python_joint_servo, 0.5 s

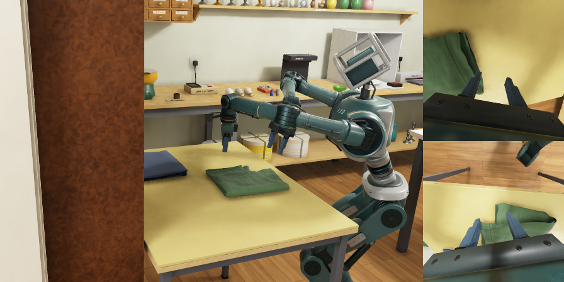R joints 109 4 -95 102 -86 80 47, 375 87 904, 23 8 -97, -77 62 -13, 54. L joints 105 22 -106 65 -70 80 -127, 590 123 901, 7 -12 -99, 22 -97 13, 52. Torso joints 265. Base. Camera 298 1994 1554, 18 -93 -32, -98 -20 5
right.servo_j([1.895, 0.062, -1.653, 1.785, -1.507, 1.397, 0.821])
right.gripper.move(0.054)
left.servo_j([1.840, 0.384, -1.843, 1.130, -1.228, 1.403, -2.218])
left.gripper.move(0.052)
torso.move(0.265)
base.move(0.000, 0.000, 0.000)

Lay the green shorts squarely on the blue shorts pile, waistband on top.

right.servo_j([1.917, 0.009, -1.680, 1.725, -1.484, 1.449, 1.139])
left.servo_j([1.834, 0.380, -1.833, 1.138, -1.217, 1.417, -2.248])
left.gripper.move(0.055)
